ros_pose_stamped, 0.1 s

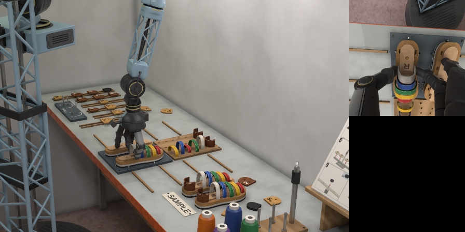R 199 -393 62, 0 0 -100, 41 91 0, 39, tips 0 -32 174, 30 95 176, 0 30 176, -30 95 176. Base. Camera -1354 -1748 1020, 75 56 -36, 60 -80 1
pose: {position: {x: 0.1990, y: -0.3927, z: 0.0622}, orientation: {x: -0.209, y: -0.978, z: -0.002, w: 0.001}}
gripper: {position: 0.0387}
thumb: {thumb_x: 0.0000, thumb_y: -0.0323, thumb_z: 0.1740}
index: {index_x: 0.0303, index_y: 0.0949, index_z: 0.1763}
middle: {middle_x: 0.0000, middle_y: 0.0296, middle_z: 0.1764}
ring: {ring_x: -0.0303, ring_y: 0.0948, ring_z: 0.1765}
base: {forward: 0.0000, left: 0.0000, turn_left: 0.000}

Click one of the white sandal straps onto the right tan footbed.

pose: {position: {x: 0.1991, y: -0.3928, z: 0.0660}, orientation: {x: -0.209, y: -0.978, z: -0.002, w: 0.001}}
gripper: {position: 0.0237}
thumb: {thumb_x: 0.0000, thumb_y: -0.0093, thumb_z: 0.1675}
index: {index_x: 0.0303, index_y: 0.0941, index_z: 0.1758}
middle: {middle_x: 0.0000, middle_y: -0.0074, middle_z: 0.1624}
ring: {ring_x: -0.0303, ring_y: 0.0944, ring_z: 0.1767}
